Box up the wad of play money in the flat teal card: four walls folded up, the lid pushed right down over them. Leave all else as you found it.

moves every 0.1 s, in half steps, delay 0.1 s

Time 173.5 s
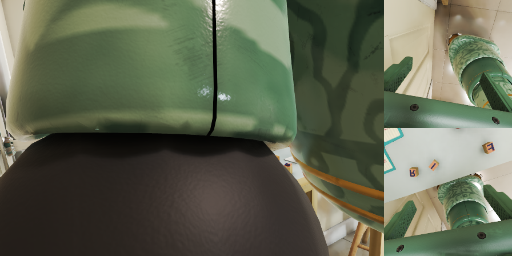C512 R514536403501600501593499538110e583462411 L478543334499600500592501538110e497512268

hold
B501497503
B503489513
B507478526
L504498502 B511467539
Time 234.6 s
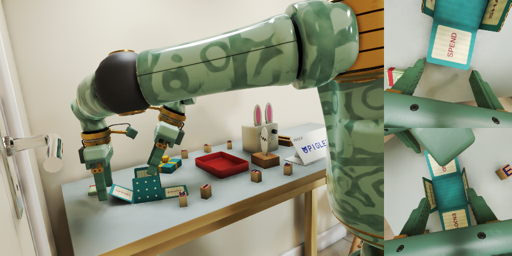C512 R468559417453588494486500599060e546496468 L437569411500600500515500401074e476501351

L511500469
L519496488500502498500
L522490502501500492500
L525484506502500484500
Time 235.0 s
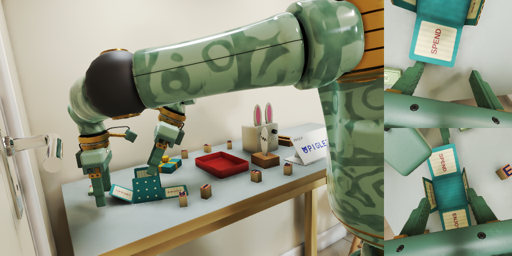C512 R468559417453588494486500599060e546496468 L439569406500600500514500401074e476501345

L535478507504500474500
L543474506503500470500
L555486507503500470500
L563502508504500474500
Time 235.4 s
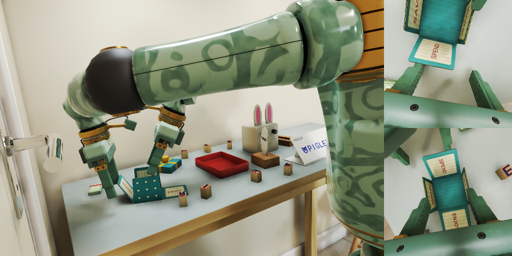C512 R468559417453588494486500599060e546496468 L447565407518598503514500401074e476501345

L561514508504500474500
L551518507504500474500e500512504
L541524506e500512502
L530526503501500494500
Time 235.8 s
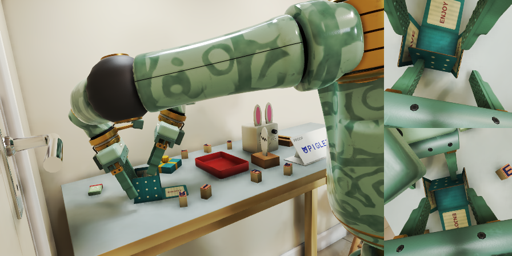C512 R468559417453588494486500599060e545496468 L459568409536593505514500401074e476503345

L520524502
L512518501
R500498498 L504510502
R500492500 L502504500
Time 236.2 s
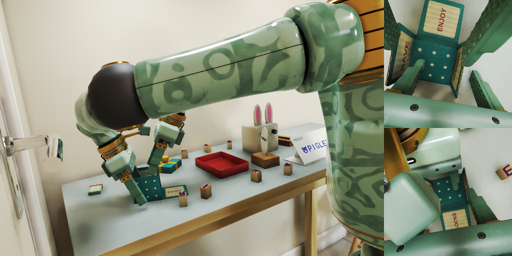C512 R468559417453588494486500599060e545496468 L462572409537593506514500401074e476506344

R500490498
R502494500
hold
hold
R526500504503500488522
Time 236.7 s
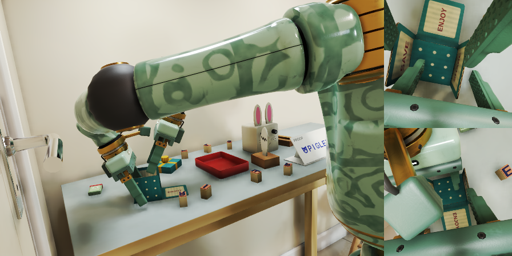C512 R468558417453588493486500599060e545496468 L462573409537593506514501401074e476506344

R551504507504500474500
R563512508505500465500
R561520508507500463500
R553534507506500461500
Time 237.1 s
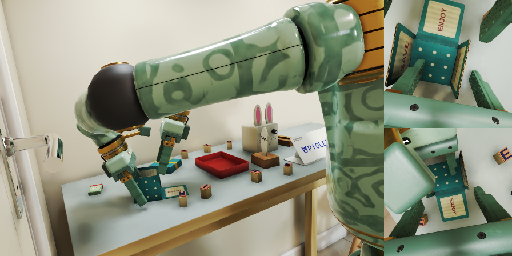C512 R476559418467594495486500599082e546494469 L462573409537593506514501401074e476506344

R543548506506500461500
R532556503505500463500
R522552502505500469500
R512532501502500482500
